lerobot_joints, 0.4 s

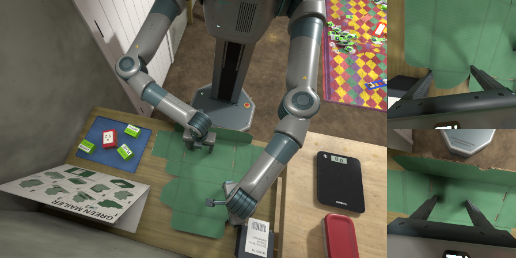R joints 75 14 -91 87 -105 85 -114, 606 2 15, 0 0 -100, -14 99 0, 90. L joints 82 11 -97 32 -84 82 -42, 799 187 41, -6 -3 -100, -89 -45 7, 119. Torso joints 726. Base. Camera 897 99 896, -39 -16 -91, -32 95 -3
{"right_j1.pos": 75.0, "right_j2.pos": 14.0, "right_j3.pos": -90.6, "right_j4.pos": 87.1, "right_j5.pos": -104.6, "right_j6.pos": 85.0, "right_j7.pos": -114.1, "right_grip.pos": 71, "left_j1.pos": 82.4, "left_j2.pos": 10.6, "left_j3.pos": -96.7, "left_j4.pos": 32.1, "left_j5.pos": -84.2, "left_j6.pos": 82.0, "left_j7.pos": -42.2, "left_grip.pos": 93, "t1.pos": 726.4, "forward.pos": 0.0, "left.pos": 0.0, "turn_left.pos": 0.0}

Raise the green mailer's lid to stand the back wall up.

{"right_j1.pos": 74.1, "right_j2.pos": 14.0, "right_j3.pos": -91.1, "right_j4.pos": 86.4, "right_j5.pos": -105.3, "right_j6.pos": 84.1, "right_j7.pos": -114.4, "right_grip.pos": 71, "left_j1.pos": 85.7, "left_j2.pos": 11.5, "left_j3.pos": -94.8, "left_j4.pos": 32.3, "left_j5.pos": -81.0, "left_j6.pos": 89.2, "left_j7.pos": -44.2, "left_grip.pos": 93, "t1.pos": 725.3, "forward.pos": -0.1, "left.pos": 0.0, "turn_left.pos": 0.0}
